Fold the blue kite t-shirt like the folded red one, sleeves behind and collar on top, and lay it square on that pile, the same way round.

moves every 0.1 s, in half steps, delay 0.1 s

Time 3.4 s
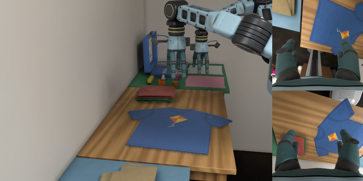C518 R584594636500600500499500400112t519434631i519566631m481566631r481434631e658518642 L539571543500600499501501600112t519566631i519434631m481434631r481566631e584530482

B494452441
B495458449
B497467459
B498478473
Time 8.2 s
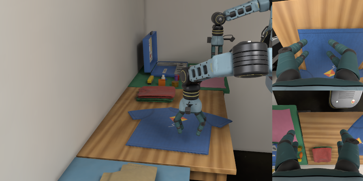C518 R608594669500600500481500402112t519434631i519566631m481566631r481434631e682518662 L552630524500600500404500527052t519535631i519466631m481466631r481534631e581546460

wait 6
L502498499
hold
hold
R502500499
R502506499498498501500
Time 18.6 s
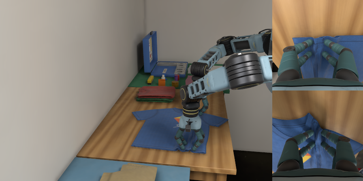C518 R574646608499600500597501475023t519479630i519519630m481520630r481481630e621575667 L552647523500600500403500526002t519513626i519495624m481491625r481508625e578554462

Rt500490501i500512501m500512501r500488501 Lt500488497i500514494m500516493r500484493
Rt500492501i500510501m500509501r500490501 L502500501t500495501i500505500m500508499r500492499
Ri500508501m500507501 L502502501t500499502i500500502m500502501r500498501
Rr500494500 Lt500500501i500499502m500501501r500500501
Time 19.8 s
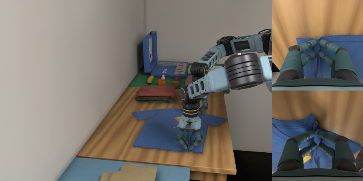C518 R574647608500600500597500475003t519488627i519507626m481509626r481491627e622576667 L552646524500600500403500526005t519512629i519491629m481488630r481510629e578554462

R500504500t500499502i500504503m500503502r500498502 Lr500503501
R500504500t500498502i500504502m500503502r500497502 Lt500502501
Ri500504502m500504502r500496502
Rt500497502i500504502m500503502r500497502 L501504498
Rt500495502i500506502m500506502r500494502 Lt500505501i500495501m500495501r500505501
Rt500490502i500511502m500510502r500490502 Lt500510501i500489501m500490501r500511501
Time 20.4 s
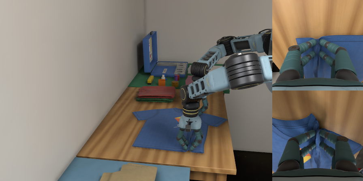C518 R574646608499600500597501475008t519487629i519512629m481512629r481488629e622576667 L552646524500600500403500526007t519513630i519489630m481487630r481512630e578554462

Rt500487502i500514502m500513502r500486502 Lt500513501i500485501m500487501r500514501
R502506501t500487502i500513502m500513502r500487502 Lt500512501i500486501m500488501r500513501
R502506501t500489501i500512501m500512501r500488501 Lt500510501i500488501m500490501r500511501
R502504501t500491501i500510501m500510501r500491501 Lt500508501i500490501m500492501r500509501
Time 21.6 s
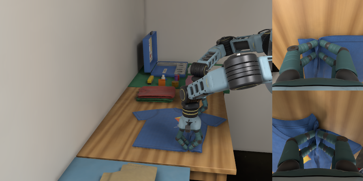C518 R574647608500600500597500475001t519489626i519506625m481508625r481492626e622576667 L551647524500600500403500526001t519511626i519494624m481492626r481508626e578554462

R502504501t500503501i500498501m500495500r500505500 Lt500497501i500503501m500506499r500494499
R502506501t500501501i500500502m500498501r500503501 L502506501t500499502i500500502m500503500r500497500
Rt500500501i500502502m500500501r500500501 Lt500500502i500498502m500501501r500499501
Rt500499501i500503502m500501501r500499501 Lt500501501i500497502m500500501r500500501
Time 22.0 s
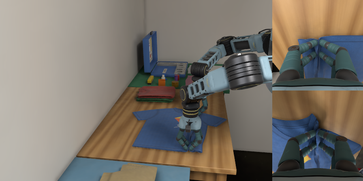C518 R574647608499600500597501475003t519489628i519508628m481509628r481491628e622576667 L552647524500600500403500526002t519511628i519492627m481491628r481510628e578554462

Rt500498502i500503502m500502502r500498502 L501506498t500502501i500497502m500499501r500501501
Ri500503502m500503502r500497502 Lt500502501i500497502m500498501r500501501
R500506500t500496502i500505502m500504502r500495502 Lt500504502i500495502m500496502r500503502
R500506500t500493502i500508502m500508502r500492502 L502504499t500507502i500492502m500492502r500507502
Rt500492502i500510502m500510502r500490502 Lt500509502i500489502m500490502r500509502
R502506501t500492502i500510502m500510502r500490502 Lt500509502i500490502m500490502r500509502
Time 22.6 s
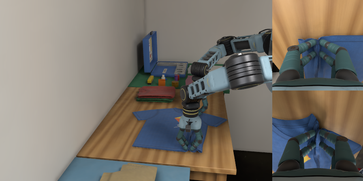C518 R574646608499600500597501475012t518486630i519513629m481513629r481487630e621576667 L552646523500600500403500526012t519514630i519487629m481486630r481514629e578554462

R502506501t500492502i500509502m500509502r500491502 L500506500t500508502i500491502m500491502r500509502
R502506501t500495502i500506502m500506502r500494502 Lt500503501i500497501m500498501r500503501
Rt500498501i500502501m500502501r500498501 L500506500t500495499i500508498m500508498r500492498
R500506500t500506498i500491497m500491497r500510497 Lt500488496i500519493m500519493r500481493
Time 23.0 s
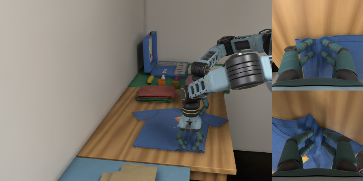C518 R574646608499600500597501475021t518481631i519519631m481519631r481481631e622575667 L552646524500600500403500526019t519518630i519483630m481483630r481517630e578554462

Rt500512496i500481493m500481493r500519493 Lt500481492i500528487m500528486r500472486
R502504501t500518492i500473487m500472487r500528486 L502502499t500483492i500525487m500525486r500475486
Rt500521489i500469481m500469481r500531481 L502500499t500489496i500516492m500519490r500482491
R504502499t500515493i500479488m500477487r500523487 L502502499t500492497i500512495m500515493r500486494
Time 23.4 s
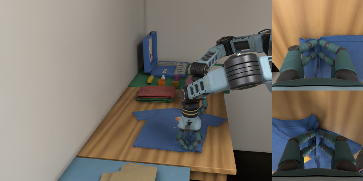C518 R574647608500600500597500475001t518490628i519507627m481508627r481492628e622576667 L551647524500600500403500526001t519510628i519493627m481491628r481509627e578554462

Rt500510496i500485493m500483492r500517492 L502504499t500494499i500508497m500512496r500489496
Rt500507498i500490496m500488495r500512495 Lt500496499i500505498m500509497r500492497
R502504501t500505499i500493498m500491497r500509497 Lt500498500i500502500m500505499r500496499
Rt500503500i500497499m500495498r500505498 Lt500500501i500500501m500503500r500497500
Rt500501500i500499500m500498499r500503499 Lt500501501i500498501m500501500r500499500
Rt500502500i500498500m500497499r500504499 Lt500500501i500500501m500503500r500497500
Rt500505499i500493498m500492497r500508497 Lt500497499i500504499m500506498r500494498
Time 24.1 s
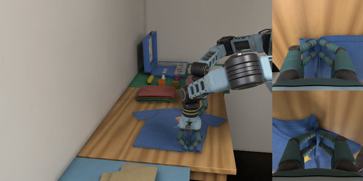C518 R574647608499600500597501475002t518490629i519507628m481509628r481492629e622576667 L551646524500600500403500526002t519510629i519492629m481491629r481510629e578554462

Rt500508497i500489495m500487495r500513494 Lt500495499i500507498m500509497r500491497
Rt500516492i500477486m500476486r500524486 Lt500489495i500516492m500518491r500482491
Rt500523487i500469478m500467477r500532477 L502504499t500482491i500525485m500528483r500473484
Rt500524485i500467475m500466474r500535474 Lt500476485i500533475m500536473r500464474
Ri500467474m500465473r500535473 L502504499500498500500t500475484i500534473m500537471r500464472
Rt500524485 Lr500464472
R502504499 Li500534473
L500504500500500500500
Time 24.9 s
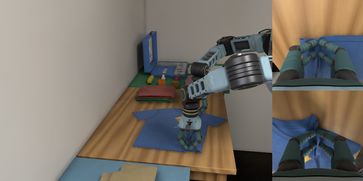C518 R574647608499600500597501475000t518490629i519507628m481508628r481492629e622576667 L552646524500600500403500525000t519509629i519493628m481491629r481508629e578554462

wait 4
R500502500
R500500500 L500502500
R499498502 L500498500
R498492501502500501500 L498494499499500502500
R496486501501500502500 L496488501
R496482501 L494482500501500502500
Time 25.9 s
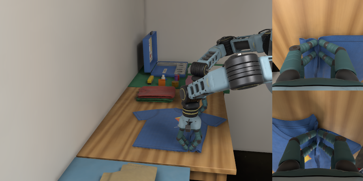C518 R574646609500600500597501475000t518490629i519507628m481508628r481492629e621575667 L551646524500600500403500526000t519509629i519493628m481491629r481508629e579554462

R493476502 L494476500501500502500
R491474504501500502500 L491472502501500502500
R488470505 L489470503501500504500
R486466507501500504500 L486466505
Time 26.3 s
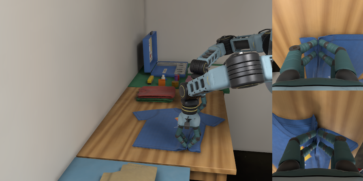C518 R572642609498600501597502475000t518490629i519507628m481508628r481492629e621574667 L550642524498600501403498526000t519509629i519493628m481491629r481508629e579552461

R484462506501500504500 L482464504501500504500
R481460507501500504500 L480460505501500504500
R478456506501500504500 L478458506501500504500
R473454507501500504500 L473454507501500504500
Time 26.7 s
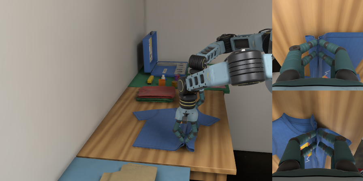C518 R569636610496600501597504475000t518490629i519507628m481508628r481492629e621571667 L546636525496600501403496525000t519509629i519493628m481491629r481508629e580550461

R471452509501500504500 L471452507501500504500
R468450510503500505500 L469450508501500504500
R466448510 L467448508501500504500
R466448512503500505500i500467474 L464448509501500504500
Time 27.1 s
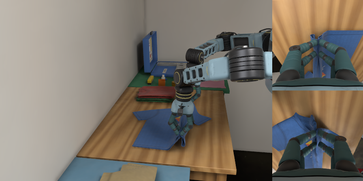C518 R564629611494600502597507475000t518490629i519507628m481508628r481492629e619569666 L541629526494600502404494525000t519509629i519493628m481491629r481508629e580548462

R463446513 L462448510501500504500e496480515
R461446512501500504500 L460446512501502504500e495478519
R460446512501500504500 L460446512500502506500
R458446511501500504500 L460446512501500504500
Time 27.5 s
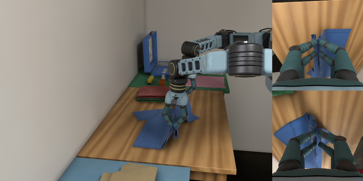C518 R558620613492600503596509475000t518490629i519507628m481508628r481492629e617565665 L535620527492600502404491526000t519509629i519493628m481491629r481508629e579545464

R458446511503500505500 L460446512503500505500
R460450512503500505500 L460448512503500505500
R461452512 L460452510501500504500
R464454511501500504500 L462454510501500504500
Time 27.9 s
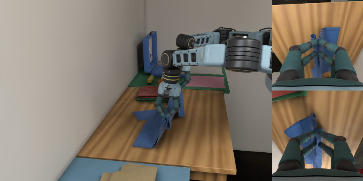C518 R550612615490599503596511475000t518490629i519507628m481508628r481492629e614562663 L528612529489599503404489526000t519509629i519493628m481491629r481508629e578542467

R466458512 L464458509
R468462510501500504500 L468462510501500504500
R473468507 L473468509
R478472506 L478474506
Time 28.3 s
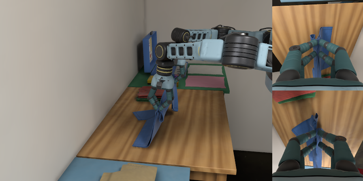C518 R544605617488599504596512475000t518490629i519507628m481508628r481492629e612560660 L521605531488599503404487526000t519509629i519493628m481491629r481509629e577541471

R484480504 L484480504
R489486503 L489486501
L496490501499500502500
hold
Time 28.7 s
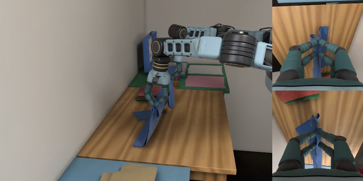C518 R541602618487599504596513475000t518490629i519507628m481508628r481492629e611559659 L518602532487599503404487525000t519509629i519493628m481491629r481509629e577540472

hold
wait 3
L502500499
R504500499501500502500 L504502499
R504504499 L504506499501500502500
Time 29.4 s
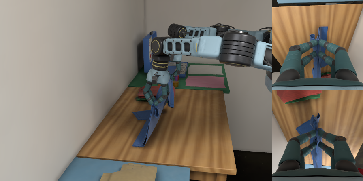C518 R541602618487599504596514475000t518490629i519507628m481508628r481492629e611559659 L518602532487599503404486525000t519509629i519493628m481491629r481509629e577540473

R506506500501500504500 L504508499501500504500
R506510500500500506500 L507510498502500507500
R509514498500500506500 L509514498502500507500
R511518497502500507500 L511518497502500507500
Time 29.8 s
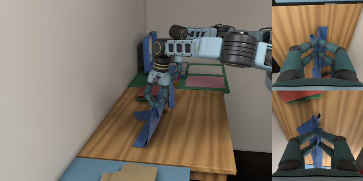C518 R542603618484599504595516475000t518490629i519507628m481508628r481492629e612559660 L519604532484599504405483525000t519509629i519493628m481491629r481509629e577541471

R513520497502500507500 L512520495502500507500
R515522498502500509500 L514524495502500509500
R518526496501500511500 L516526494504500509500
R520528495503500511500 L522528494503500511500
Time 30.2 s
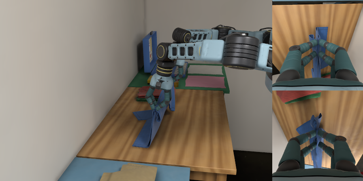C518 R543607617480598505595521475000t518490629i519507628m481508628r481492629e614561663 L520608531479598505406479525000t519509629i519493628m481491629r481509629e578542468

R524532494503500511500e517504515 L524530494503500511500
R527534493503500511500e519508515 L527532493503500511500e510504478
R529534493503500511500 L529534491503500511500e510504478
R533536492503500511500 L532536490503500511500e511506476
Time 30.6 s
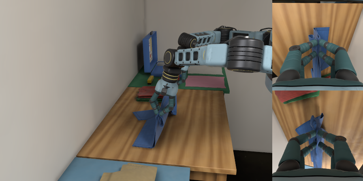C518 R547613616473596507593528476000t518490629i519506628m481508628r481492629e617562665 L524613530473596507407472525000t519509629i519493628m481491629r481509629e580543464

R536538491503500511500 L534538490503500511500e511510476
R538540490503500511500 L536540489503500511500r500463472e511512476
R538540490501500511500i500467475 L539540488503500511500
R538538490501500511500 L540540488504502509500
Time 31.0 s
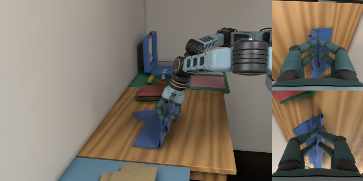C518 R552619615467594509591534476000t518490629i519506628m481507628r481492629e621565668 L529619529467594508409466524000t519509629i519493628m481492629r481509629e582544459

R540540490501500511500 L540540488504502509500
R540536488504500509500 L540538490504500509500
R540536490504500509500 L540536490502500509500
R536532491 L538534490502500507500e511530476
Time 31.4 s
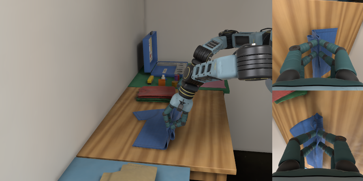C518 R559625613462592510589540476000t518490629i519506628m481507628r481492629e624568670 L535626527462592510411460524000t519509629i519493628m481492629r481509629e584547455

R534530490502500507500 L534530490502500507500e511532476
R531526492500500506500 L529526491502500507500
R527522493 L525520492
R520516495501500504500m500466474 L520516495501500504500r500463471
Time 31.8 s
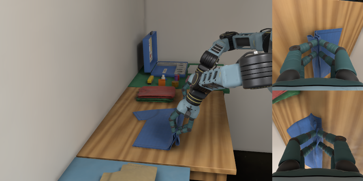C518 R563630612459590511587543477000t518490629i519506628m481507628r481492629e626570671 L540630526459590511413457523000t519509629i519493628m481492629r481509629e586552452

R513512497 L514510495
R509506498 L509506498
hold
hold
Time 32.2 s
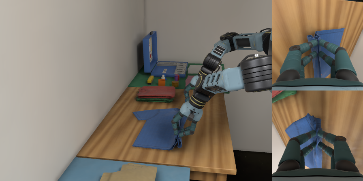C518 R565632612457590511587544477000t518490629i519506628m481507628r481492629e627571671 L542632525458590512413456523000t519509629i519493628m481492629r481509629e586553452

L502500499
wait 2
R502500499 L502500499
R504502499 L504502499
R507506498 L509504498
R511508499 L511508497
R515512498 L516510496
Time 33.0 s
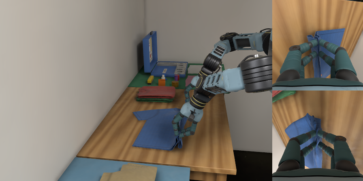C518 R565632612458590511587544477000t518490629i519506628m481507628r481492629e627571671 L542632525458590512413456523000t519509629i519493628m481492629r481509629e586553451

R518514496501500502500 L518514495
R522516494 L522516494499500502500
R524518494 L524518494
R527520493 L527520493e508524488
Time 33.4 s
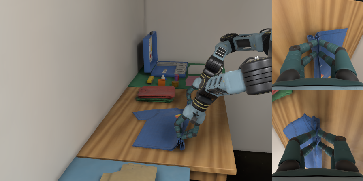C518 R568635611457589512586545477000t518490629i519506628m481507628r481492629e627573671 L545635524457590511413456523000t519509629i519493628m481492629r481509629e587555450

R529522491499500502500 L529520491
R531522492 L532520490501500502500
R534522490 L534520490
R536520491 L536520489
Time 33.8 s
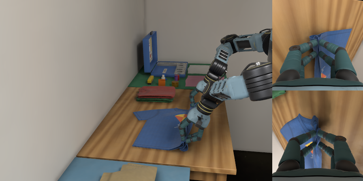C518 R573638610456589512586545477000t518490629i519506628m481507628r481492629e629575671 L550638523456589512414455523000t519509629i519493628m481492629r481509629e589558448

R536518491 L536518489
R538516491501500502500e502506499 L536516489
R536514491 L536516491499500502500
R534512490 L536514491e513522489
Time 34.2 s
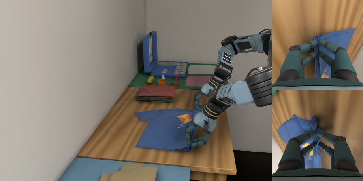C518 R578641608455589512586546477000t518490629i519506628m481507628r481492629e630576671 L555641522456589512414454523000t519509629i519493628m481492629r481509629e590561446

R534512490 L534512490e516524486
R531510492r500536472 L529508491
R529508491 L527506493
R524506494 L522506494
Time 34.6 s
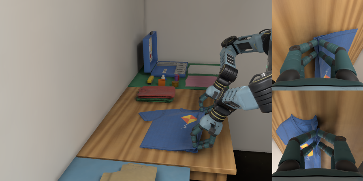C518 R583643607455588512586547477000t518490629i519506628m481507628r481492629e630578671 L560643520455589512414454523000t519509629i519493628m481492629r481509629e593564444

R520504495 L520504495
R516504496 L516504496
L511502497
hold
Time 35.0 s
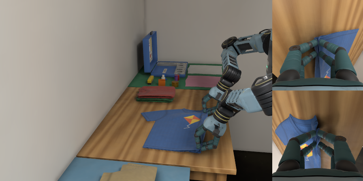C518 R586644606455589512586547477000t518490629i519506628m481507628r481492629e631579671 L563644520455589512414454523000t519509629i519493628m481492629r481509629e594565443

hold
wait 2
R504498499t501524486i500469477m500467476r500534474 L502500499t500478487i500531478m500533476r500466476
Rt501523487i500470478m500468477r500534476 L504500499t500479488i500529480m500531478r500468478
Rt500517491i500477486m500476485r500526484 Lt500485492i500522487m500524486r500475485
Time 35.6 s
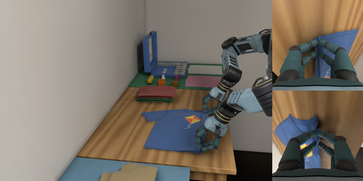C518 R587644606455589512586546477000t518490629i519506628m481507628r481492629e631579671 L564644519455589512414454523000t519510629i519493628m481492629r481509629e594565443

R504498499498502499500t500503498i500496498m500494497r500507496 Lt500498499i500504498m500506497r500493497
R504498499499502498500t500494502i500510503m500508503r500493502 L506498500501498498500t500507502i500491503m500492502r500507502
R507498498499500496500t500490502i500515504m500513503r500488502 L508496500499498496500t500510502i500486503m500488502r500511502
R509498498498500493500t500488502i500517503m500515503r500486502 L509496498498500493500t500512502i500484503m500486502r500513502
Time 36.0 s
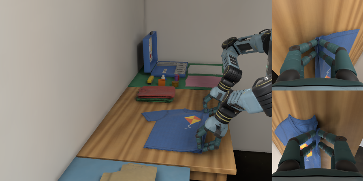C518 R587644606456589512586545476010t518486630i519512630m481512630r481487630e631579671 L564644519456589512414455523011t519515630i519488630m481487630r481513631e594565443

R509496498498500493500t500492501i500510502r500490501 L509496498498500493500t500507501i500490501m500491501
R509496498498500493500t500495500i500506500m500506500r500494500 L509496498498500493500t500505500i500494500m500494500r500506500
R509496496498500493500t500496500i500504500m500505500r500495500 L511496499498500493500t500504500i500495500m500495500r500505500
R509496496498500493500 L511496499498500491500
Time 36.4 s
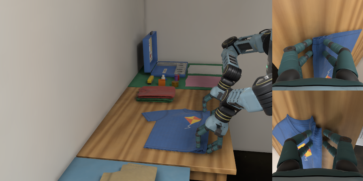C518 R588644605460591511588542476030t518477631i519523631m481523631r481477631e631578671 L566644519460591510412458523030t519523631i519477631m481477631r481523631e594564443

R509496496498500493500t500495500i500505500m500505500r500495500 L509496498t500505500i500495500m500495500r500505500
R509496498498500493500 L509496498498500493500i500496500
R511496499498500491500i500504500m500504500r500497500 L509496498498500493500t500503500m500497500r500504500
R509490498497500489500i500502500m500502500r500498500 L509490498497500489500t500502500i500498500m500498500
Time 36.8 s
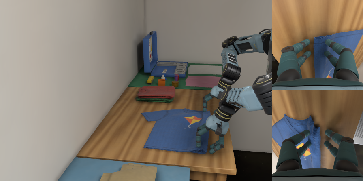C518 R590643605464593510589538475039t518472631i519528631m481528631r481473631e631578671 L567643519464593509410462524039t519528631i519473631m481473631r481527632e594563443

R509484498497500487500t500499500i500502500m500502500r500498500 L507482498495500486500i500498500m500498500
R507478498496500484500 L507476498496500484500
R509476498496500482500t500498500r500498500 L509476498496500482500t500502500i500498500m500498500r500502500
R509474498495500482500i500501500m500501500 L509474498496500482500t500501500
